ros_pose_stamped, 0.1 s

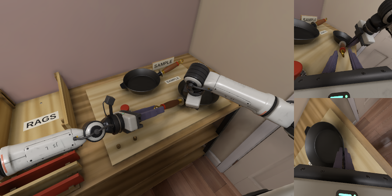R 506 -360 39, 23 -36 -90, -73 55 -41, 5. L 492 -162 87, 31 -91 -26, -72 -40 56, 40. Head -16 46. Camera 147 -22 540, 67 -19 -72, -27 -96 0
right_pose: {position: {x: 0.5062, y: -0.3595, z: 0.0394}, orientation: {x: -0.419, y: 0.880, z: -0.220, w: 0.028}}
right_gripper: {position: 0.0051}
left_pose: {position: {x: 0.4919, y: -0.1624, z: 0.0873}, orientation: {x: 0.757, y: -0.243, z: 0.360, w: 0.488}}
left_gripper: {position: 0.0404}
head: {pan: -0.277, tilt: 0.806}

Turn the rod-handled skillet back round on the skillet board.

right_pose: {position: {x: 0.5063, y: -0.3594, z: 0.0385}, orientation: {x: -0.419, y: 0.882, z: -0.215, w: 0.026}}
right_gripper: {position: 0.0000}
left_pose: {position: {x: 0.4931, y: -0.1617, z: 0.0873}, orientation: {x: 0.792, y: -0.063, z: 0.239, w: 0.558}}
head: {pan: -0.274, tilt: 0.804}
